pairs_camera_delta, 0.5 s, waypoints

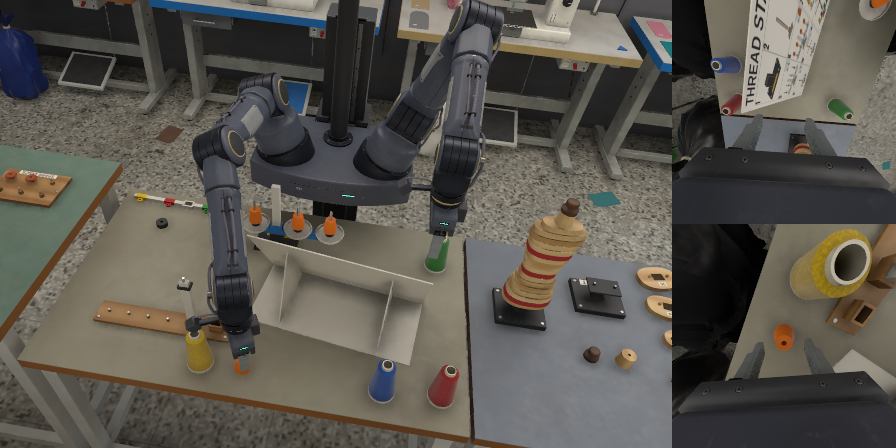R -215 292 1165, -6 71 70, -37 -67 65, 57. L 209 36 1101, -6 71 70, 15 -69 71, 60. Base. Camera 1099, 6 -71 -70

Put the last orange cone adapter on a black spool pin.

R: position x=-3 y=+26 z=+26 | L: position x=+0 y=+0 z=+0 | base forward=+0 left=+0 turn_left=+0.0
